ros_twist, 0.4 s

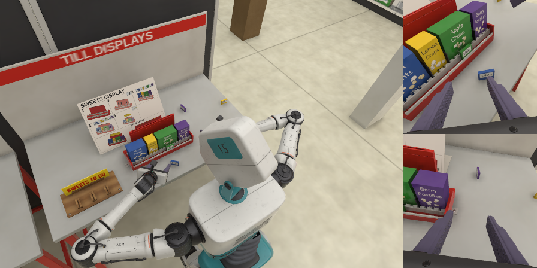R 506 -199 989, 76 0 -65, 0 -100 0, 64. L 458 107 948, 55 -56 -62, -71 -70 0, 65. Base. Camera -207 366 2108, 50 -36 -79, -54 -84 5

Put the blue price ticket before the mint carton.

right_twist: {linear: {x: -0.036, y: -0.223, z: 0.046}, angular: {x: 0.00, y: 0.00, z: 0.00}}
right_gripper: {position: 0.064}
left_twist: {linear: {x: 0.002, y: -0.153, z: -0.068}, angular: {x: 0.06, y: 0.04, z: 0.10}}
left_gripper: {position: 0.065}
cmd_vel: {linear: {x: 0.000, y: 0.000}, angular: {z: 0.000}}
